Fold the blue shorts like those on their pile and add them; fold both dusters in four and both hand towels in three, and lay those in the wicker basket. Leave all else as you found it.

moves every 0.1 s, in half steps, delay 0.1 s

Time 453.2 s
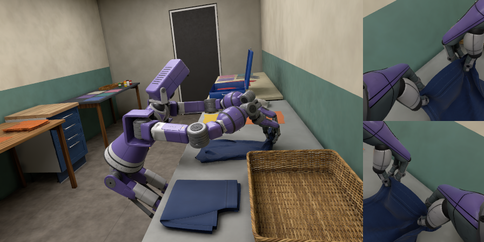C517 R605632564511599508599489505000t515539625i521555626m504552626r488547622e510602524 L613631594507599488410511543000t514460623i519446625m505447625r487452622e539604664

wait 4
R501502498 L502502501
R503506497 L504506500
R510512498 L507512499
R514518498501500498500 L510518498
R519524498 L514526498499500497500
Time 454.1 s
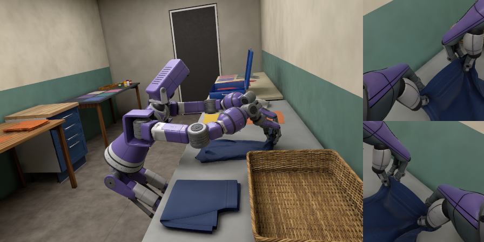C517 R606633563511599508599489505000t515539625i521555626m504552626r488547622e510602525 L614632593507599488410512543000t514460623i519446625m505447625r487452622e539605664

R521526497499500497500 L517530497
R522528495499502497500 L519532498499498497500
R523530493500502496500 L517532497
R525532494500500496500 L517534497499500497500
R524528496 L517530497
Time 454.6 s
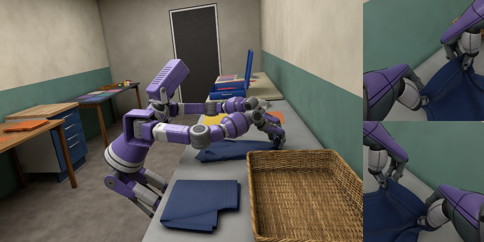C517 R612641562514599508599486504000t515539625i521555626m504552626r488547622e512605528 L618640593509599487410513542000t514460623i519446625m505447625r487452622e539608661

R520524496499500497500 L516526499499500497500
R515520496 L512522497
R511514496499500497500 L508516497
R507510499 L505510498501500498500
hold
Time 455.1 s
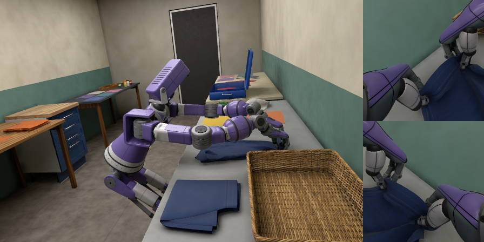C517 R616646561515599508599484504000t515539625i521555626m504553626r488547622e513608533 L622646592510599487411515543000t514460623i519446625m505447625r487452622e538611657

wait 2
Rt501513495i499490496m501496498r499501500 Lt503479491i501514494m500506496
Rt500507497i499495498m501500499r499505500 Lt502489496i501507497m500502498r500496500
Rt500500499i500500499m500504499r500507500 Lt501500500i501499499m499497499r500492500
Rt500497499i500502499m500505499r501508500 Lt499504501i499496500m500496500r500489501
Ri500502499r500507500 Li500496500m500496500r500493500
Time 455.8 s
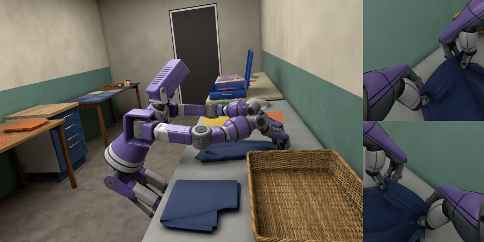C517 R616646561515599508599484504002t515538625i521556626m504555626r487551622e514608533 L622646592511599487411516543000t515460623i521446625m504445625r487449622e538611657

Rt500498500m500502500r500505500 Lt499504501i500497500
Rt500495500i500504499m500504500r500506500 Lt500505500i500496500m500496500r500496499
Rt500495500i500504499m500503500 Lt500503500
Rt500495500i500503500r500503500 Lm500498500
Rt500499500i500500501
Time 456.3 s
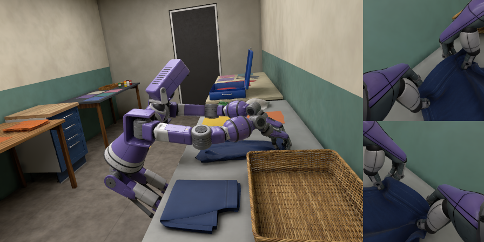C517 R616647561515599508599484504013t515533624i521561625m504561625r488560622e514608533 L622646592511599487411515543012t515467624i521440625m504439625r487439621e538611657

Rt500498500i500503500m500503500r500504500 Lt500504500i500497500m500497500r500497500
Ri500502500
hold
hold
Rt500496500i500504500m500504500r500503500 Lt500504500i500496500m500496500r500496500
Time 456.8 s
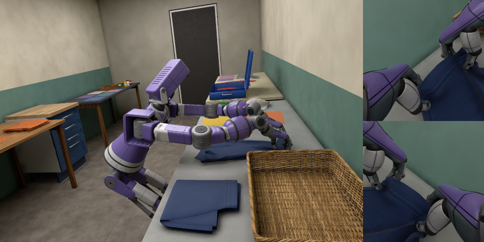C517 R616646561515598508599484504019t515530624i521564625m504564625r488565622e514608533 L622646592511599487411516543020t515471624i521436625m504436625r487435621e538611657

hold
hold
hold
Rt500496500i500503500m500504500r500504500 Lt501503500i500496500m500497500r501497500
Ri500503500 Lm500497500
hold
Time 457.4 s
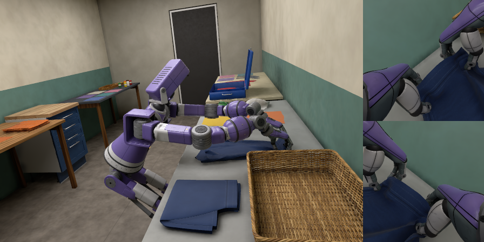C517 R616646561515598508599484504027t515526624i521568625m504568625r488569622e514608533 L622646592511599487411516543028t515475624i521432625m504432625r487431622e538611657

Lr500499500
Rt500496500i500504500m500503500r500504500 Lt500504500i500497500m500496500r500496500
Li500497500
hold
hold
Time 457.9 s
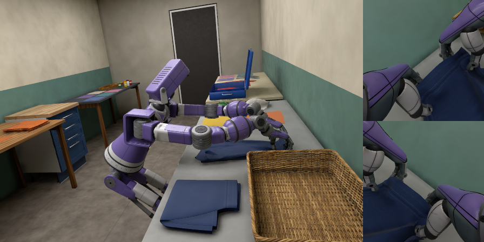C517 R616646561515598508599484504039t515520624i521574625m504574625r488575622e514608533 L622646592511599487411516543039t515480624i521426625m504426625r488425622e538611657

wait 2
R503498499t500498500i500501500m500501500r500501500 L500498500t500502500i500499500m500499500r500499500
R503492499 L502494501
R502484501t500495500i500504500m500504500r500504500 L504484502t500504500i500496500m500496500r500496500
R503474499r500503500 L504472500
R503464499t501495500i500505500m500505500r500505500 L504462502t500505500i500495500m500495500r500495500
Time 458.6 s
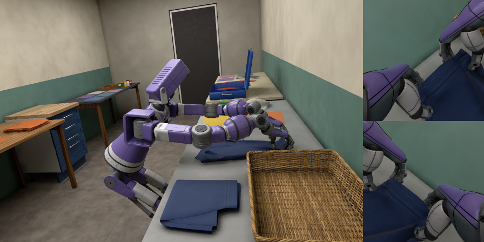C517 R617644561516598508599484504045t515517624i521577625m504576625r488578622e514607534 L622644592511599487411516543045t515483624i521423625m504423625r488423622e539610657

R501456498t500494500i500506500m500506500r500506500 L505456504t500506500i500494500m500494500r500494500
R499452497r500504500 L503454508500498500500i500496500m500496500r500496500
R498454495498502504500t500494500i500505500m500506500r500505500 L498458508504498502500t500506500i500495500m500495500r500495500
R493456492497504507500t500497500m500503500 L495458511505498504500t500504500
R485460495497504507500t500496500i500504500m500504500r500504500 L492462514506496505500t500504500i500495500m500496500r500495500e501470503
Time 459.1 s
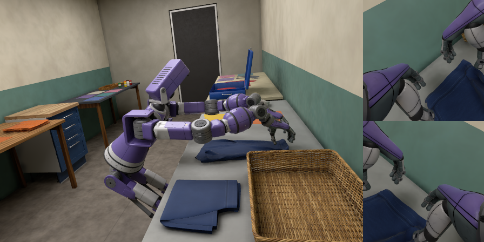C517 R617633560514599507599486503060t515509624i521584625m504584625r488585622e515601534 L623633594510599489410514542060t515491624i521416625m504416625r488415622e539605656

R477460492497504507500t500497500i500503500m500503500r500504500 L485462519506496505500t500503500m500497500e502468514
R470460488496504509500t500496500i500504500m500504500r500504500 L477464522506496505500t500504500i500496500m500496500r500496500e500478524
R463462490496504509500t500496500i500503500m500504500r500503500 L472466527506496507500t500504500i500496500m500496500r500496500e498486528
R457464487497504507500i500503500r500503500 L469470530506496507500e499486530
R451468486497502507500t500496500i500503500m500503500r500503500 L463472532507496508500t500504500i500496500m500496500r500497500
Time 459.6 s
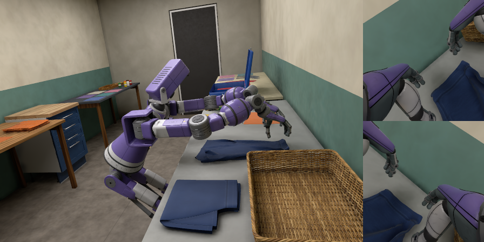C517 R609623557507600503600493500070t515504624i521589625m504590625r488590622e513594531 L617624599506600494408508539071t515496624i521410625m504410625r488409622e539599660

R446470484496502509500i500503500m500503500r500503500 L458476534508496506500r500498500
R447476487498504508500t500497500i500503500m500503500r500503500 L458480534506498505500t500503500i500497500m500497500r500497500
R454482490498504508500 L462486531504498506500
R464488492t500498500 L470490522502498505500
R477492494498500504500 L483496514503498503500t500501500
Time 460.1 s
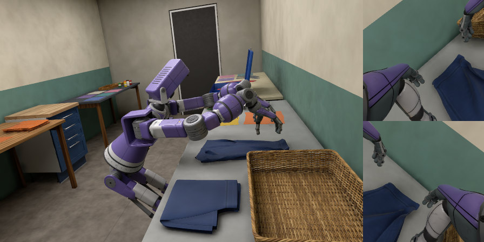C517 R595616554501600500600499497078t515500624i521594625m504594625r487594622e507591520 L606618608501600499407501537079t515500624i521406625m504406625r488406622e538596672

R487496494 L490498508
R496498498
hold
hold
hold
B496500500
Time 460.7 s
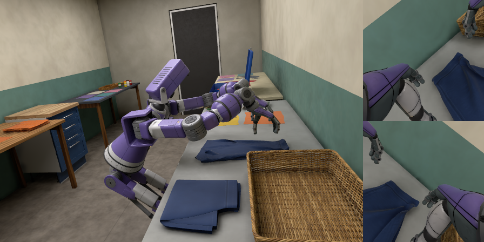C517 R594616553500600500600500497080t515499624i521594625m504594625r487594622e506591519 L605618609500600500407500536080t515501624i521406625m504406625r488405622e538596673

B486500500
B471500501
B457500501
B447500501
B442500501
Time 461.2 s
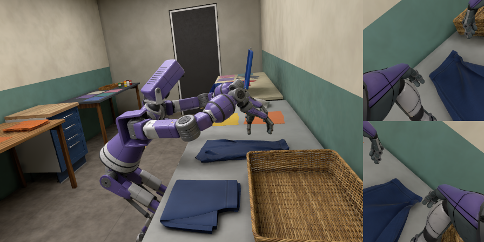C517 R584616555500600500600500497080t515499624i521594625m504594625r487594622e496590521 L595618612500600500407500536080t515501624i521406625m504406625r488405622e527596675

B440501502
L500500500 B443501502
B450500501
B462500501
B478500501
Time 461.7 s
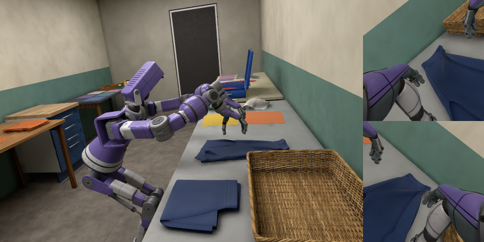C517 R554615563500600500600500498080t515499624i521594625m504594625r487594622e467591528 L565618619500600500407500536080t515501624i521406625m504406625r488405622e498596682

hold
hold
hold
hold
hold
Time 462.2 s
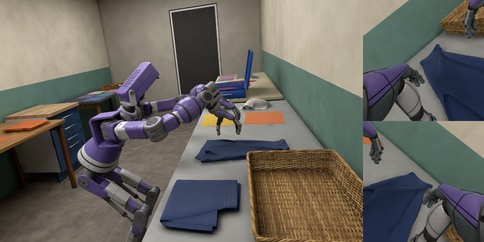C517 R550616564500600500600500498080t515499624i521594625m504594625r487594622e462591529 L560618620500600500406500535080t515501624i521406625m504406625r488405622e492596683

hold
hold
R497502501i500501500m500501500r500501500 L496502500
R494504504t500499500i500502500m500502500r500502500 L491502500t500499500r500502500
R490510507500498500500 L483504499500498500500t500494501i500503500m500502500
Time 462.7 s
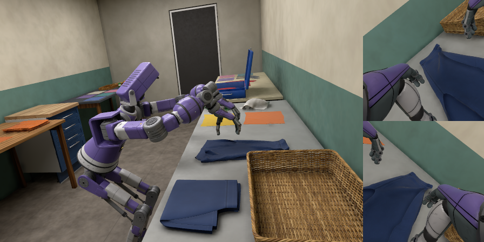C517 R549616564500600500600500498080t515499624i522594625m504594625r487595622e462591529 L559618620500600500406500535080t515501624i521406625m504406625r488405622e492597683

R487516509500496500500t501499500i499502500m500502500 L475506497t500497500i500502500
R482520511500496500500t501498500m500502500r500502500 L466508498500498500500t500496500i500502500r500502500
R475524515500496500500i500502500 L458510496500498500500t501489500i500506501m500503500r500504500
R472526518500494500500t500497500i500502500m500502500r500503500 L453510496500498500500t500498500i500504500m500504500r500504500
R472526518500494500500t500499500 L453510496500496500500t500495500i500504500m500503500r500505500
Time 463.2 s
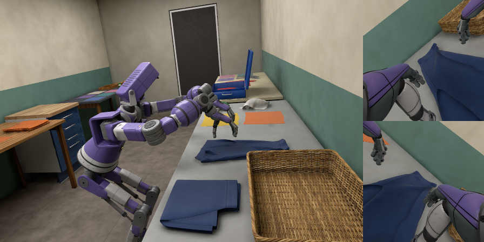C517 R544621567501600500600499501086t515496624i521597625m504597625r487598622e460593526 L551620619501600500406500534067t515492625i521411626m504409625r488410622e491599687

R474528519502494501500t500498500i500502500m500503500r500503500 L453512496t500501499i500499499m500502500r500502500
R475528517501494503500r500501500 L453512496501496503500t500498500i500504500m500505500r500505500
R474528519499494502500t500497500i500503500m500503500r500503500 L453510496
R472528518500494500500t500499500i500501500r500501500 L453510496499498502500t500496500i500503500m500501500r500505500e495502515
R473528516t500497500i500503500m501503500r500503500 L453512496500498500500t500487499i500506500m500502500
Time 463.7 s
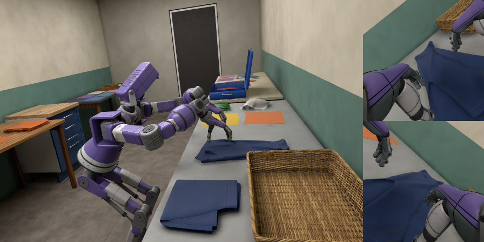C517 R537628572500600500600500507093t515493624i521601625m503601625r487601622e457597522 L538623618500600500405500531060t515490625i521416626m504415625r488416622e490601692

R475524515500496500500i500501500 L457510498500496500500t500497500i500504500m500505500r500503500
R480520515499496502500t500497500i500502500m500503500r500503500 L464508497t500496500i500504500m500504500
R483518512499496502500i500501500 L470506497t500496500i500505500m500505500r500502500
R488512508502496501500 L478504499t500502500i500501500m500502500
R491508505 L487504500
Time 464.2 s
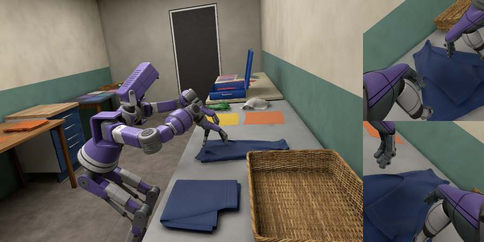C517 R531634576500600500599500511096t515489623i521604625m504604625r487605622e455601520 L529625618500600500404501529045t515481624i521422626m504420625r488420622e489603694

L494502499
hold
hold
hold
R501504503
R503510503498498499500
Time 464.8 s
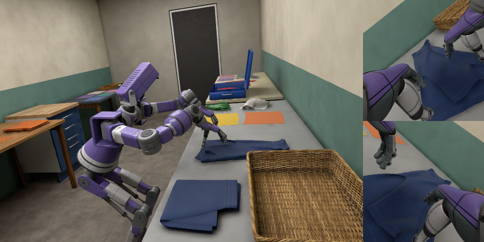C517 R530634576500600501599500511096t515489623i521604625m504604625r487605622e455601519 L527626618500600500404500529050t515486624i521421626m504421625r488420622e489603695

R504522506498496499500
R504530506500494500500
R503538508500494500500
R504542506500492500500
R504538506500490500500
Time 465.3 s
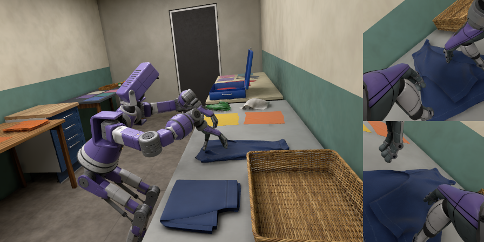C517 R531641578500600500599500516096t515489623i521604625m504604625r487605622e455604520 L527626617500600500404500529050t515486624i521421626m504421625r488420622e489603695

R504532502500490500500
R502522501500492500500
R500512496500494500500
R497504483
R493502468
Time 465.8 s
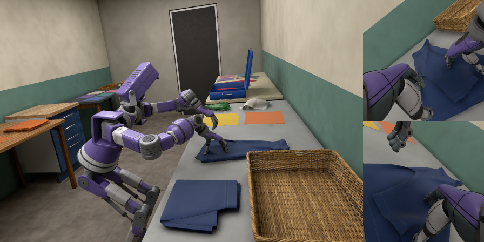C517 R532648578500600500597500523096t515489623i521604625m504604625r487605622e454608520 L527626618500600500404500529050t515486624i521421626m504421625r488420622e489603695

R491500458
R490500456
R491500456
R492502461
R492500464
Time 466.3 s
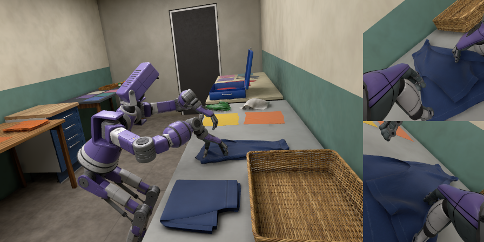C517 R530648567500600500597500523096t515489623i521604625m504604625r487605622e448608514 L527626617500600500404500529050t515486624i521421626m504421625r488420622e489603695

R492500461
R492502461
R492502464
R492502464
R492502464
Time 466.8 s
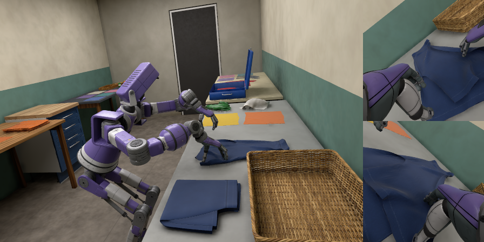C517 R528648557500600500597500523096t515490623i521604625m504604625r487605622e443608509 L527626617500600500404500529050t515486624i521421626m504421625r488420622e489603695

R493500462
R492500464
R491500463
R492500461500502500500
R491500458500506500500
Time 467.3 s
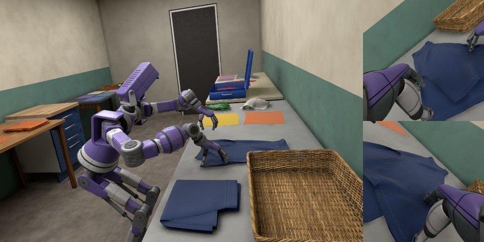C517 R526648547500600500597500523096t515490623i521604625m504604625r487605622e437608506 L527626618500600500404500529050t515486624i521421626m504421625r488420622e489603695

R489500457500510500500
R487500457500512500500
R487498457500512500500
R487498461500512500500
R487498466498512499500e476492489
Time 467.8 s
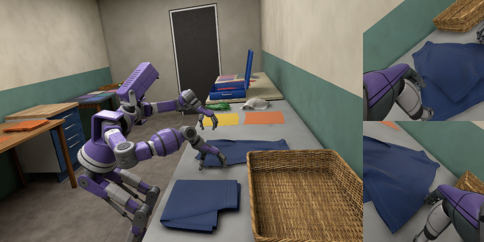C517 R523648536500600500599500514096t515490624i521604625m504604625r487605622e431607502 L527626617500600500404500529050t515486624i521421626m504421625r488420622e489603695

R487500474498512499500e482490492
R489496482500512500500t500503501i500497501m500497500r500498500
R489492491500512500500t500507502m500498500r500497500
R486486496500512500500t500505501m500498500r500499500
R485478500500512500500t500503501i499500500m500499500r500496500
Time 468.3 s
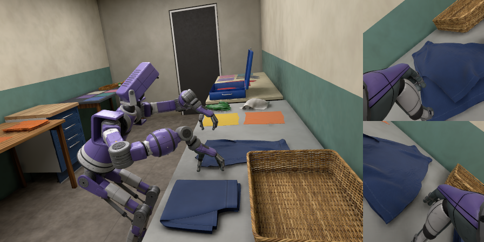C517 R519647531501600500600499503093t515494625i521601626m504602625r487603622e426605500 L527626617500600500404500529050t515486624i521421626m504421625r488420622e488603695

R482468501500512500500t500509502i500497501m500497501r500495500
R482462501499512502500t500502499i500498499m500495500r500496500
R481460502499510502500t500500499m500495500r500496500
R482464505500508500500t500497498m500496500
R485472504500508500500t500500499i500500498m500497500r500497500
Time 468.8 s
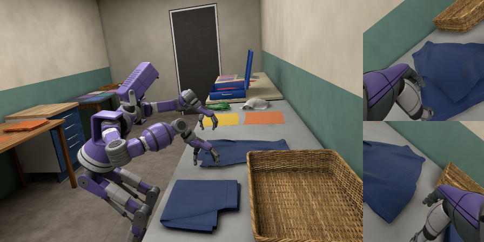C517 R515638531500600499600500492083t515498625i521596627m504597625r487597622e424603499 L527626618500600500404500529050t515486624i521421626m504421625r488420622e488603695

R488480501t500502500i500505499m500499500
R494486499502504501500t500511501i500501500m500496500
Rt500501500i500500499m500499500
Ri500498499
hold
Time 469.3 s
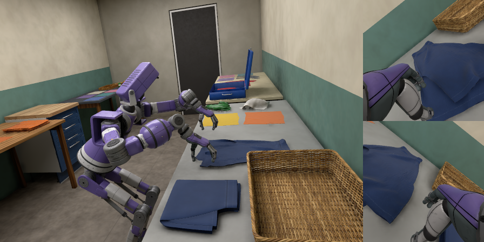C517 R513634531500600500599500488078t515502625i521596626m504594625r487595622e423601498 L527626617500600500404500529050t515486624i521421626m504421625r488420622e488603695

Rt500499500i500500499
R499500502t500499500i500498500 Li500499500m500499500
R498500504i500497500 L501500498500498500500
R497500507t500501500i500497500m500499500r500498500 L502502496t500502500i500498500m500498500r500498500
R493500515t500504500 L503502493
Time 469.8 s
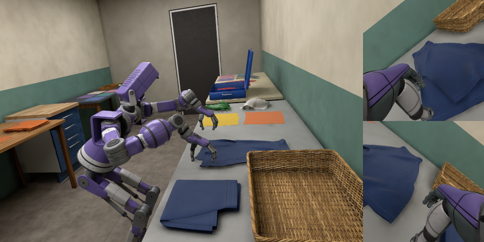C517 R512634532500600500599500488079t515500625i521594625m504594625r487595622e423601498 L528626617500600500404500528051t515486624i521420626m504420625r488420622e489603695

R488500521499502502500t500501500i500498500m500498500r500499500 L507504490500498500500t500503500i500498500m500498500r500497500
R485502528t500504500i500497500r500498500 L508506486t500504500i500497500m500497500r500497500
R485502533499502502500t500510501i500493501m500496500r500496500 L507508484500498500500t500503500m500498500
R483502536500502500500t501500500i500499500m500499500 L507510484500496500500t500504500i500495500m500496500r500496500
R483502538500504500500t500506500i500496500m500497500r500496500 L509512484t500502500i500498500m500498500r500498500
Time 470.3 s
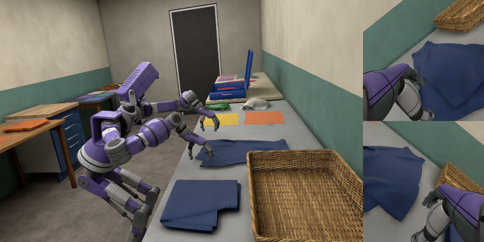C517 R509634539499600499599501487067t515508625i521588626m504591625r487590622e424601499 L530627614500600500403500526059t515490624i521416626m504416625r488415622e490603691

R484502539t500498499i501500500r500499500 L510512483500496500500t500505500i500495500m500495500r500495500
R485504537501502503500t500502500i500498500r500496500 L509512484t500502500i500498500m500498500r500498500
R485504537501502503500t500511500i500493500m500495500 L509512484501498498500t500506500i500494500m500494500r500494500
R485504537501504503500t500503500i500496500r500496500 L507512484501498498500t500502500i500498500m500498500r500498500
R487504538m500495500 L509514484500496500500t500506500i500494500m500494500r500494500
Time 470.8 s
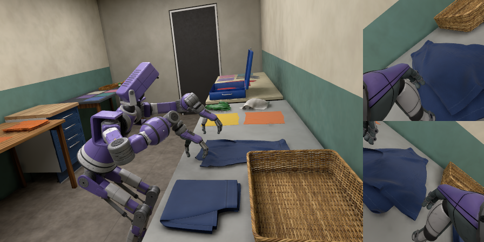C517 R505635548498600500599502484058t515513625i521584626m504587625r488586622e427602500 L532630610500600500403500524070t515495624i521410626m504411625r488410622e491604687

R490504535499502502500t500502500i500497500r500496500e522494510 L509514484500496500500t500503500i500498500m500498500r500498500
R490504535499502502500t500500499i500498500m500498500r500498500 L508514486500496500500t500506500i500494500m500494500r500494500
R490504535500504500500t500503500r500496500 L508514486t500503500i500498500m500497500r500498500
R490506537502504501500t500511498i500494499m500495499 L508514486498498499500t500506500i500494500m500494500r500494500
R492506536501502503500t500501500i500498500m500496500r500497500 L508514486499496497500t500503500i500497500m500497500r500497500
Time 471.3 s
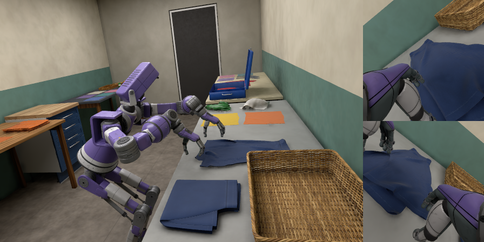C517 R502636558498600500598502481053t515514624i521581626m504583625r488582622e432601502 L534634606500600500402500521082t515502624i521405626m504405625r488404622e492606682

R493508534t500504500i500497500m500498500 L508516486t500504500i500496500m500496500r500495500
R495510535t500496500i500501500m500499500 L508518486t500503500i499498500m500497500
R495514535t500498500m500499500 L508518488i499498500m500497500r500497500
R495516535i501500500m500498500r500499500 L508518488t501502500i500498500m500497500r500498500
R496518533i500499500m500499500 L508518488
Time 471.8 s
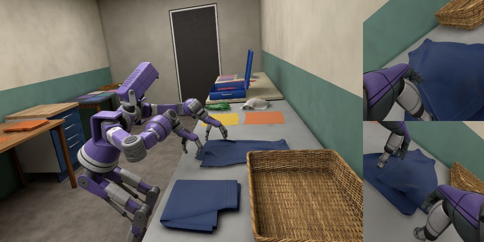C517 R500639567496600500598504481047t515516624i521578625m504579625r488579622e439603506 L536638603501600500402501519094t514508624i521399626m504399625r488398622e492608679

R495520535i500500501r500498500 L508520488t500502500i500498500m500498500r500498500
R496524533i500499500m500499500 L507522490e502502492
R498524532m500500501 L507520490m500498500r500498500
R498520528t500505500i500497499m500499500 L506518492t500501500
R499516522t500501500i499500500 L505514494i500499500
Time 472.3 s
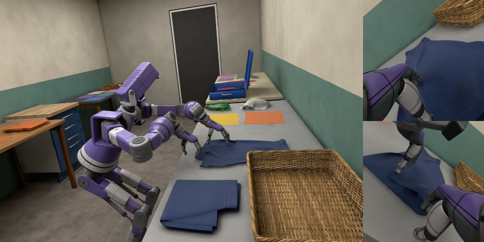C517 R499645576496600500598504481046t515516624i521577625m504578626r488578622e445606511 L538643600501600500402501519096t515510624i521397625m504396626r487396622e492609677

R500512513 L504510495
R500508509i500501500 L502506496
hold
L500502500
hold
